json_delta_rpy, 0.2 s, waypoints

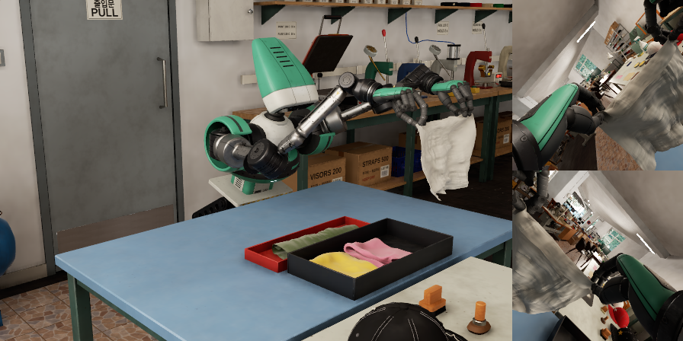R 785 -99 307, 61 1 -79, 76 27 59, 0, tips 16 43 122, 23 57 124, 6 56 124, -10 43 56, -22 42 51. L 788 124 308, 62 -2 -79, -74 31 -59, 0, tips 16 -43 122, 23 -57 124, 6 -56 124, -10 -43 56, -22 -42 51. Base. Camera 1668 -1438 555, -73 64 -23, 66 75 -1

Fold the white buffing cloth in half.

{"right": {"position": {"x": 0.4, "y": -0.5, "z": -0.5}, "rotation": {"roll": 0.0, "pitch": -0.1, "yaw": 0.0}, "thumb": {"thumb_x": 0.1, "thumb_y": 8.0, "thumb_z": -3.1}, "index": {"index_x": -0.7, "index_y": -4.3, "index_z": -1.3}, "middle": {"middle_x": -0.1, "middle_y": -4.0, "middle_z": -2.0}, "ring": {"ring_x": -0.1, "ring_y": 0.2, "ring_z": -0.2}, "little": {"little_x": 0.4, "little_y": 0.0, "little_z": 0.1}}, "left": {"position": {"x": 0.3, "y": 0.6, "z": 0.2}, "rotation": {"roll": -0.1, "pitch": 0.0, "yaw": 0.0}, "thumb": {"thumb_x": 0.5, "thumb_y": -7.9, "thumb_z": -3.0}, "index": {"index_x": -1.0, "index_y": 6.1, "index_z": -2.1}, "middle": {"middle_x": -0.6, "middle_y": 3.4, "middle_z": -1.2}, "ring": {"ring_x": 0.7, "ring_y": 0.3, "ring_z": -0.3}, "little": {"little_x": 0.6, "little_y": 0.3, "little_z": 0.6}}}
